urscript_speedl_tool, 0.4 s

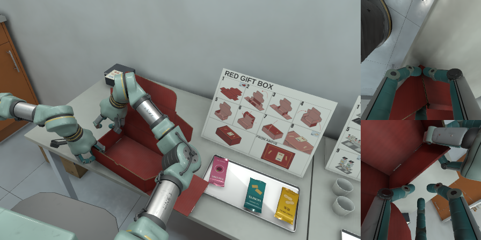R -245 631 661, -45 87 22, -87 -48 13, 30, tips 0 -23 146, 20 11 146, -20 12 146. L -274 716 568, 21 96 20, -57 -5 82, 6, tips 0 14 141, 9 -2 141, -9 -4 142. Base. Camera 746, 4 67 74, 100 -6 0

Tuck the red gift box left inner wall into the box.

speedl(in_tool([-0.007, -0.021, -0.014, 0.04, -0.12, 0.22]), a=5) # right
rq_move(201) # right
set_thumb([0.000, 0.000, 0.000]) # right
set_index([0.000, 0.000, 0.000]) # right
set_middle([0.000, 0.000, 0.000]) # right
speedl(in_tool([0.002, -0.001, 0.010, 0.00, 0.00, 0.00]), a=5) # left
rq_move(252) # left
set_thumb([-0.003, -0.011, -0.006]) # left
set_index([-0.017, 0.007, -0.015]) # left
set_middle([0.020, 0.010, -0.018]) # left
set_base([0.000, 0.000, 0.000])
